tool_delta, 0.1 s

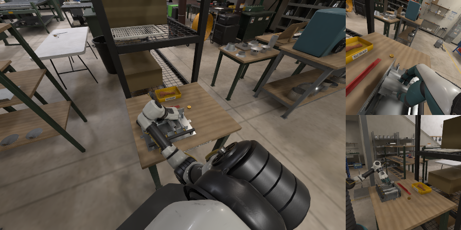R -17 576 513, -10 95 29, 92 -2 39, 19, tips 14 27 124, 24 63 126, 6 60 125, -10 42 56, -22 41 51. Base. Head -42 47. Camera 682, 0 73 68, 100 0 0

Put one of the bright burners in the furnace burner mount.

R503460510502500501485t504528490i498485495m499488495r500500500l500500500 B500500500
